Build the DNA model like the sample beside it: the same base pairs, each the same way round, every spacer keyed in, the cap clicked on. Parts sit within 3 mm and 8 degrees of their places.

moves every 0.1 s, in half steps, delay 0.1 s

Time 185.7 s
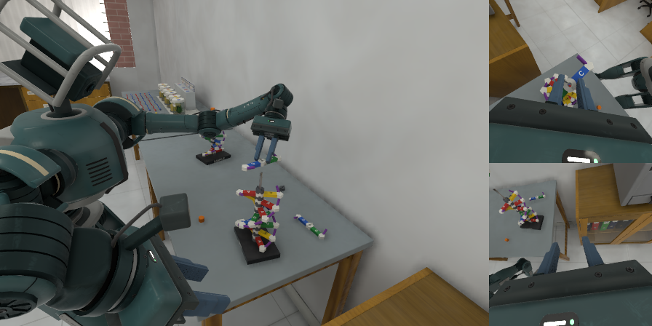C528 R497579307557571542559500419044e402579281 L519588415474570433407499536024e475584482

L499522494
L500520500
L500530500
L502548501
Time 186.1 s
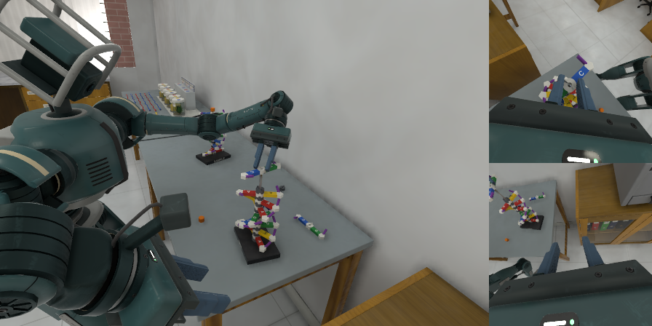C528 R497579307557571542559500419044e402579281 L519593414473570434407499536024e474587483

L500558500
L500550500
L500536500
L500524500
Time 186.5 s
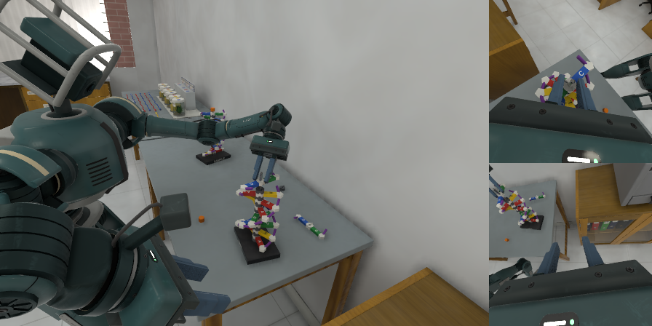C528 R497579307557571542559500419044e402579281 L519603414473570434407499536024e473593484

L500514500
hold
hold
L500502500500500500520
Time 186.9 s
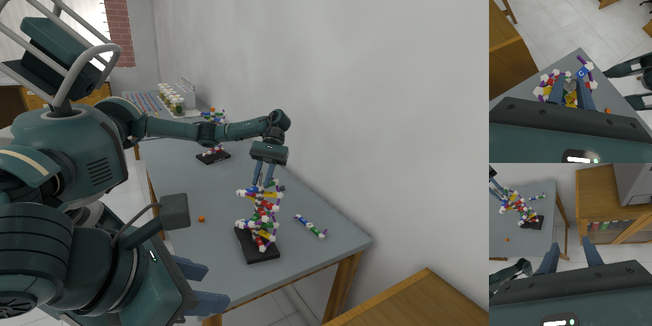C528 R497579307557571542559500419044e402579281 L519606414473570433407499537024e473595485

hold
hold
hold
hold
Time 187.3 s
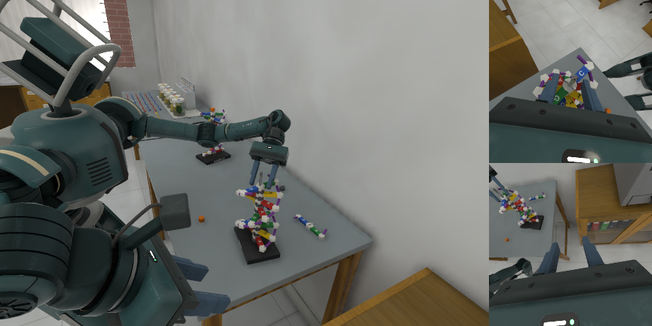C528 R497579307557571542559500419044e402579281 L519607414473570433407499537044e473595485

hold
L504492508
L510478521
L517468543500496500500
L527464567500490500500
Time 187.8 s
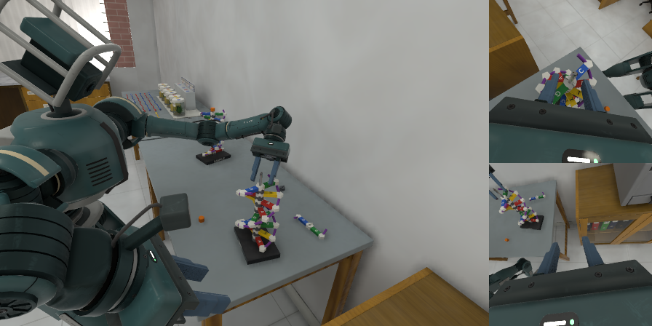C528 R497579307557571542559500419044e402579281 L521603418474570433407499535044e473592486

L534478581500484500500
L538502587500480500500
L540532590500472500500
L542554594500462500500e471540567
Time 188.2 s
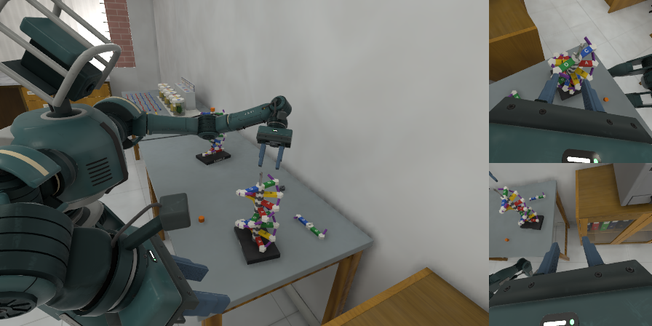C528 R497579307557571542559500419044e402579281 L529603437485570430402499520044e470591497

L540560593500454500500e464548570
L538560587500450500500e459548567
L535556580500450500500
L534556574500450500500
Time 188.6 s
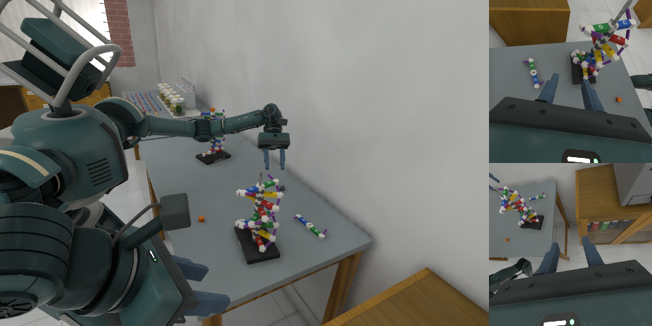C528 R497579307557571542559500419044e402579281 L537616456510570429401499484044e462601511

L532556573500448500500
L531558575502448501500
L533560579500450500500
L538568587501450498500
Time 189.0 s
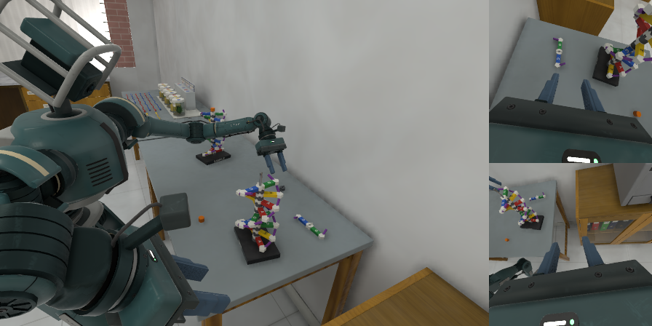C528 R497579307557571542559500419044e402579281 L543628473536570439414499448044e452607521

L540576593501454498500
L539578592500462500500
L534576584500470500500
L527568567500478500500
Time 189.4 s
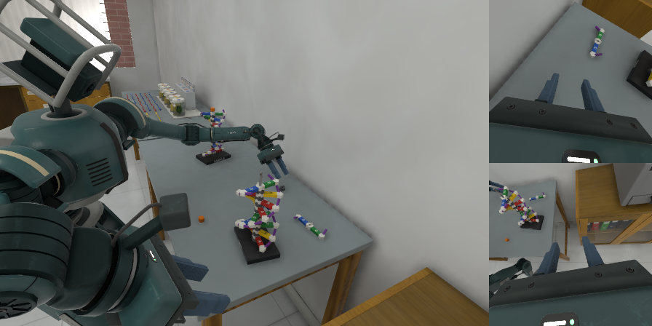C528 R497579307557571542559500419044e402579281 L550643491551570451431499427044e448611523

L518556544502488501500
L510542524
L504526508501498498500
hold
